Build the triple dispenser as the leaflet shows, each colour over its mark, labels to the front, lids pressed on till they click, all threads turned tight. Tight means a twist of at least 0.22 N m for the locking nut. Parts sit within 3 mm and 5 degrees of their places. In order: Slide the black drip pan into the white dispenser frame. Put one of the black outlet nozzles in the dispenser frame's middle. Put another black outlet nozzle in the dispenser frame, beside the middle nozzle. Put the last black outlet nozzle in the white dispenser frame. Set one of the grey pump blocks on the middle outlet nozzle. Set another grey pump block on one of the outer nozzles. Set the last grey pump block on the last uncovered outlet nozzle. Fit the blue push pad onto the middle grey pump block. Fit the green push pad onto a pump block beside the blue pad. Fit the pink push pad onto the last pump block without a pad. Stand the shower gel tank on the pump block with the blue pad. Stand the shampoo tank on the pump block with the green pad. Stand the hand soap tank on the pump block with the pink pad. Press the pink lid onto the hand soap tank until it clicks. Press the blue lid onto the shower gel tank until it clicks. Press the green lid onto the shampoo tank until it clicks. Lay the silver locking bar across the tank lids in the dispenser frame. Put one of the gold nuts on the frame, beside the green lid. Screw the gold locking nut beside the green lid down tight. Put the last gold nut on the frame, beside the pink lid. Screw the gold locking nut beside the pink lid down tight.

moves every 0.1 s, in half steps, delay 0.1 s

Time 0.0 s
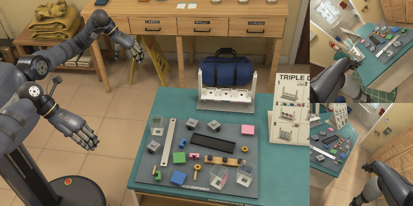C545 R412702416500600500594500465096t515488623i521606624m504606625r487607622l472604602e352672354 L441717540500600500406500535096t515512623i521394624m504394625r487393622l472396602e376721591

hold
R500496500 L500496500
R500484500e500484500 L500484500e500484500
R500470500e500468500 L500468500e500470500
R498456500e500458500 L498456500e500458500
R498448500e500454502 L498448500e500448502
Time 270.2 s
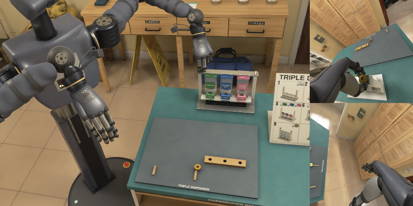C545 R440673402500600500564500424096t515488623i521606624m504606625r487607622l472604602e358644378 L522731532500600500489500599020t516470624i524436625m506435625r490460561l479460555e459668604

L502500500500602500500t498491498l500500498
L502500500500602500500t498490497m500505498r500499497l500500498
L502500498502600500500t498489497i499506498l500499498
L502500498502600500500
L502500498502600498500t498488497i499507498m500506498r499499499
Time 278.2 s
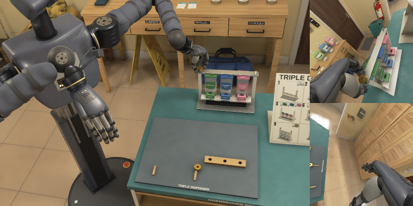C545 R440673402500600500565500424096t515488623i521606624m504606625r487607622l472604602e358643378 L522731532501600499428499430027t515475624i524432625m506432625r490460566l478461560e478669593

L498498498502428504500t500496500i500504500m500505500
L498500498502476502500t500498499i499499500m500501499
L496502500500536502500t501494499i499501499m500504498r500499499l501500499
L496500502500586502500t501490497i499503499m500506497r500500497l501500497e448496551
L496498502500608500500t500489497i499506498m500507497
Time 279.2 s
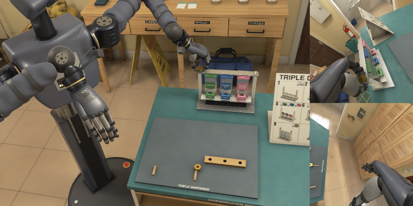C545 R440673402500600500564500424096t515488623i521606624m504606625r487607622l472604602e358643378 L521731532499600501400499504020t516471624i523436625m506435625r490460561l479461555e463666602

L498500504498584500500e460446507
L500500504498570500500r500499497l500499498e489430491
L502500502498558500500e508428481
L502500502498552500500
L502500504500552498500t497489497r500499499l500499499
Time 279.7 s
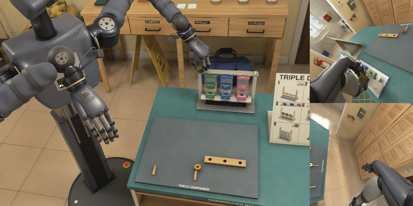C545 R440673402500600500564500424096t515488623i521606624m504606625r487607622l472604602e358643378 L521731532499600501424499566020t516470624i524437625m506435625r490459557l479460552e455651602

L504500504500556498500
L504500504498560500500
L504500504498562502500r499499499l500499499
L504500502500572502500
L504500502500592500500
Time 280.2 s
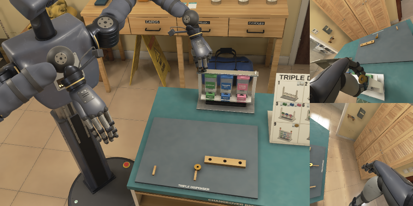C545 R440673402500600500565500424096t515488623i521606624m504606625r487607622l472604602e358643378 L521731532500600501469499595020t516470624i524436625m506435625r490458556l478458551e457658603

L506500501498608500500
L506500499498612502500
L506500499500614502500
L506500497500614500500
L504500496500614500500
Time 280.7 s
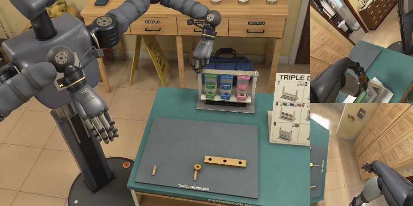C545 R440673402500600500565500424096t515488623i521606624m504606625r487607622l472604602e358643378 L521731533501600500563500578020t515470624i524436625m506435625r490458556l478458551e475667595

L504500496502614500500
L504500496502614502500
L502498496502614502500
L501498494500592502500t498494498i499502499m500504498r500499500
L501498494500550500500t500499500i500501500m500501500r500500499
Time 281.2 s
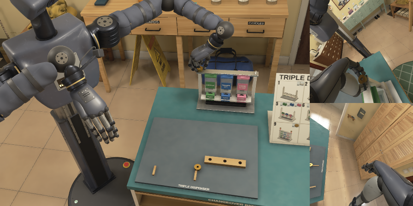C545 R440673402500600500565500424096t515488623i521606624m504606625r487607622l472604602e358643378 L522731533501600500599499487020t515470624i524437625m506435625r490458556l478458551e491670580

L500496496t500502500i500499500m500499500r500501500
Lt499503500i500498500m500498500r500501500
Lt499504500i500497500m500496500
Li500497500r500499500
hold
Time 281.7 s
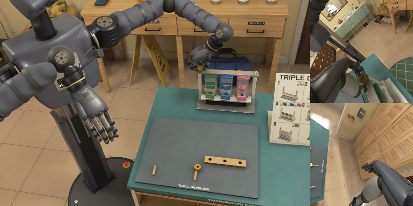C545 R440673402500600500564500424096t515488623i521606624m504606625r487607622l472604602e358643378 L522731532501600499596499474027t515474624i524433625m506432626r490459556l478458551e493671578

L498500500500478500500r500500502l500501501
L498502502500436500500t500501500i500499500l500502504
L500502504500402500500r500501506l501503504
L500500502500390500500r500501504l501501505e456494550
L498500502500388500500m501500499
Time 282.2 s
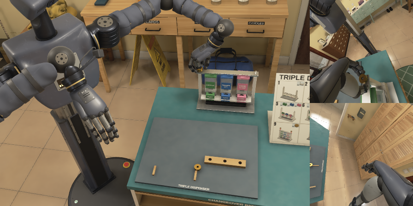C545 R440673402500600500564500424096t515488623i521606624m504606625r487607622l472604602e358643378 L522731532501600500597499525030t515476624i524431625m506430626r490459560l478461555e490670582

L498498500498386500500i499499500r500500502l500500503
L498498500498386500500r500500502e423486561
L496498500498388500500r500500502l500500502
L496500500498388498500r500500502
L498500502500388498500r500500502l501500501e417472541
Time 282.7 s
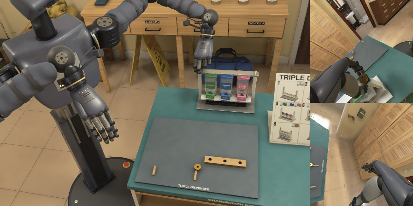C545 R440673402500600500565500424096t515488623i521606624m504606625r487607622l472604602e358643378 L522731532500600501528499596031t515476624i523430625m507430625r490459563l478461558e472666597

L498498500498396498500r500500502
L498498498498414498500
L498500498500428498500
L500500498500434498500
L500500498498440500500e497434484
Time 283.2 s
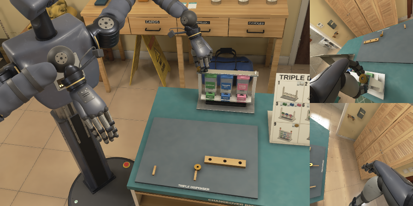C545 R440673402500600500564500424096t515488623i521606624m504606625r487607622l472604602e358643378 L522731533500600501448499585031t515476624i523430625m507430625r490460566l479461559e457655603

L498500496498448500500e501458488
L496500496500452500500e498490498
L498498500500450500500
L500500502500440500500
L502500500500428500500
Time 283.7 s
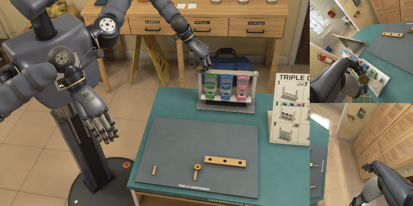C545 R440673402500600500564500424096t515488623i521606624m504606625r487607622l472604602e358643378 L521731532499600501414499551031t515476624i523430625m507430625r490460566l479461559e456647601

L502500498500416498500
L502498498500404498500e557552487
L502498498500392500500
L502500498502388502500
L502502498502388502500t500497500i500503500m500503500
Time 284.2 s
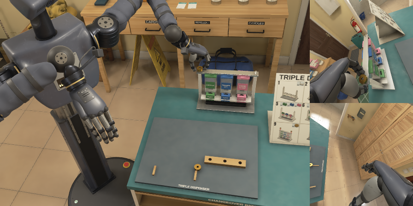C545 R440673402500600500564500424096t515488623i521606624m504606625r487607622l472604602e358643378 L521731532500600499405499468031t515476624i523430625m507430625r490460566l479461559e467660599

L502502500502386502500t500496500i500504500m500504500
L500500500502392502500t500496500i500504500m500504500
L498500498502430502500t500496500i500504500m500504500
L498500498502476502500t500501500i500504500m499500500
L496500500502536502500t500501500i500502500
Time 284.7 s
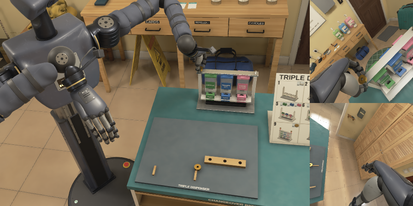C545 R441673402500600500564500424096t515488623i521606624m504606625r487607622l472604602e358643378 L522731532501600499459500409024t515472624i523435625m507433626r490460566l479461559e488668584

L496502502500584502500t501495499m500503499e446482551
L496500502500608502500t501490498i500503499m500505499r500500497l500500498
L496498500500612500500t501486496i499505498m500507498
L496498502500612500500r500500497l501500497
L498500502500612500500t498488497i499505499m500506498r500500497e400456549
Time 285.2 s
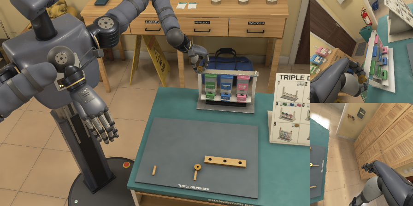C545 R440673402500600500564500424096t515488623i521606624m504606625r487607622l472604602e358643378 L522732532499600500406499466019t517470624i523436625m506435625r490460563l479461558e474662595

L498500504500604500500t498489497l501499498
L498498504498594500500r500500497l500500498
L500500504498582500500t497489497r500500497l500500498
L502498502498562498500e487454493
L500498502498548498500t497490497r500499497l500499498
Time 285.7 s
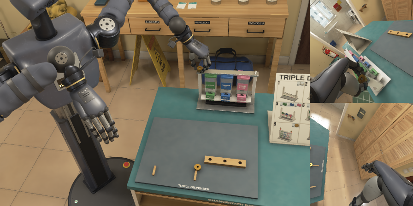C545 R440673402500600500564500424096t515488623i521606624m504606625r487607622l472604602e358643378 L521732532499600501413499550019t517470624i523436625m506435625r490460559l479460554e457649601

L502500504498542500500
L502500504498540500500e513468483
L504498504500542500500r499499499l500499498
L504500504500550500500
L504500504500560500500
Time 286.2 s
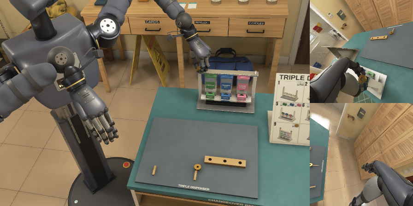C545 R440673402500600500564500424096t515488623i521606624m504606625r487607622l472604602e358643378 L521732532500600501439499580019t516470624i523437625m506435625r490459557l478459552e458643599

L504498504498564500500r500498499
L504500502498576500500
L506500501500596500500
L506498499500608502500
L506498499500612502500
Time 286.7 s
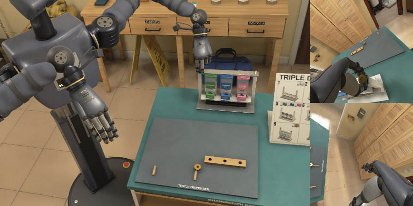C545 R440673402500600500565500424096t515488623i521606624m504606625r487607622l472604602e358643378 L521732532501600501508499600019t516470624i523436625m506435625r490457556l478459551e463661601

L506500499500614500500
L506498497500614500500
L504498496500612502500
L504500496500612502500t496490497m500507497
L504500496502614500500
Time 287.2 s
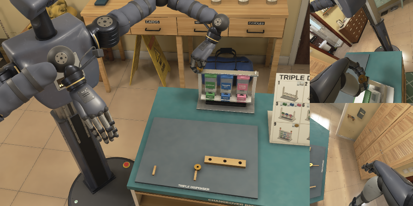C545 R440673402500600500565500424096t515488623i521606624m504606625r487607622l472604602e358643378 L522732533501600500590500544019t516470624i523436625m506435625r490457556l478459551e484668588

L501498494502614500500
L501498494502588502500t499495499i500503499m500504499
L499496494500544502500t501500500i500499500m500500501
Lt501501500i500498500m500499500
L500496496500502500500t500503500i500497500m500497500
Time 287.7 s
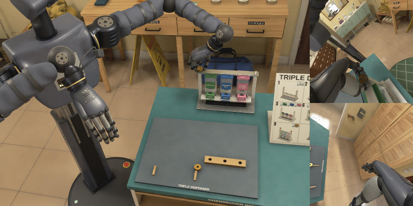C545 R440673402500600500565500424096t515488623i521606624m504606625r487607622l472604602e358643378 L522732532500600499597500474021t517471624i524435625m507434626r490457556l478459551e493671578

L500498498t499504500i500497500m500496499
Li500497500
Lm500499500
L500500500500476500500i500498500r500500503l501502502
L500502502500432500500t499501500r500502506l501502505
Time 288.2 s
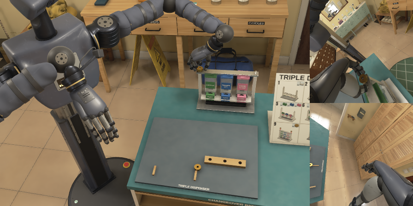C545 R440673402500600500564500424096t515488623i521606624m504606625r487607622l472604602e358643378 L522731532500600500597500476029t516475624i524431626m507430625r490457556l478459551e493671577

L498502502500400500500r500504505l500501504
L498500502500388500500t499501500r500502505l500501503e454488552
L498498502498386500500r500499503l500500502
L498498502498386500500r500499503
L498498502500388500500r500500502l500500502
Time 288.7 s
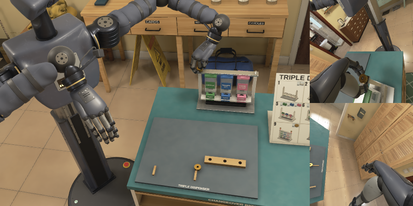C545 R440673402500600500564500424096t515488623i521606624m504606625r487607622l472604602e358643378 L522732532500600501577499563030t515476624i524430626m507431625r490459563l478461556e484668588

L498498500500388498500e418480555
L496500500498388498500r500501501l500500502
L496500498498388498500r500501501
L496500500498398500500l501500502
L498498498498414498500r500500501
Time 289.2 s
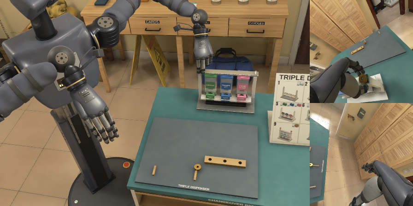C545 R440673403500600500565500424096t515488623i521606624m504606625r487607622l472604602e358643378 L522732533499600501486499599030t515476624i524430626m507431625r490460565l478461559e464660601

L500498498500428498500
L500500498500438498500
L500500498500450498500
L498498498498460500500
L498500498498466500500e510454475
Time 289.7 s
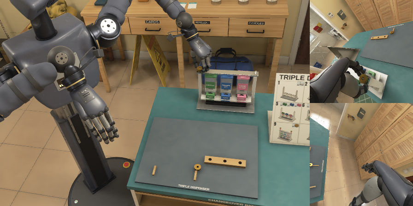C545 R440673402500600500564500424096t515488623i521606624m504606625r487607622l472604602e358643378 L522732532500600501433499574030t515476624i524430626m507431625r490460566l479461560e459641598

L498500498500466500500
L498500498500466500500
L500500502500466500500
L500500502500452500500
L500500500500428500500
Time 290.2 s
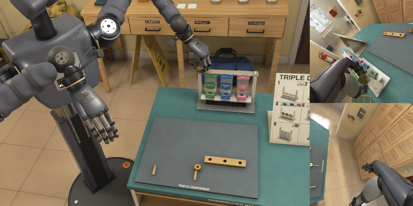C545 R440673402500600500565500424096t515488623i521606624m504606625r487607622l472604602e358643378 L521732532499600501413499550030t515476624i524430626m507431625r490460566l479461560e458640598

L502498496500410500500
L504498498500398500500
L502500498502390500500
L502502498502388500500
L502502500502388502500t500495500i500506500m500505500
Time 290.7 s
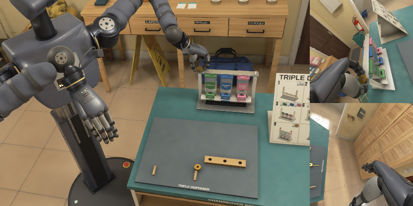C545 R440673402500600500564500424096t515488623i521606624m504606625r487607622l472604602e358643378 L522731532500600499407500464030t515476624i524430626m507431625r490460566l479461560e469656597

L500502500502388502500
L498500498502398502500i500506500m500505500
L496500498502438502500t500499500i500501500m500501500
L496500498502488502500t501495499i500502499m500503499r500500499l500500499
L496502500500546502500t501490497i499504498m499505497r500500497l500500497
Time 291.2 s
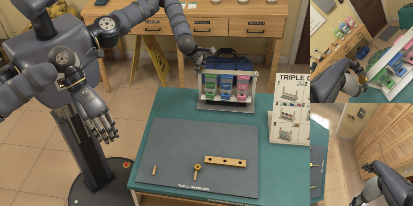C545 R441673402500600500564500424096t515488623i521606624m504606625r487607622l472604602e358643378 L522731532501600500459500409023t515473625i524435626m507434626r490460566l479461560e488667583

L496500502500590502500t501492498l501500497e444468549
L496500502500610502500m500505498r500500497
L498500502500612500500t499492498i499504499r500500497l501499497
L498500500500612500500t499491498i499505499
L498500500500612500500t499489497i499506499m500504499r500500497e405448542
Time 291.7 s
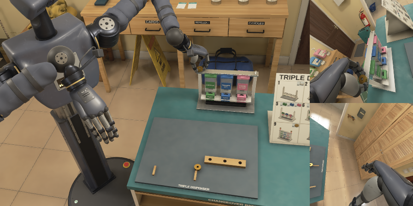C545 R440673402500600500564500424096t515488623i521606624m504606625r487607622l472604602e358643378 L522732532499600500405499470021t517471624i523436625m506436625r490460562l479460556e474658595

L498500502498604500500t498489497r500500497l500500498
L498500502498596500500l500500498
L500500502498576500500t498490497m500505498r500499497l500500498
L500500502498552500500
L500500502498536500500m500506498l500499498
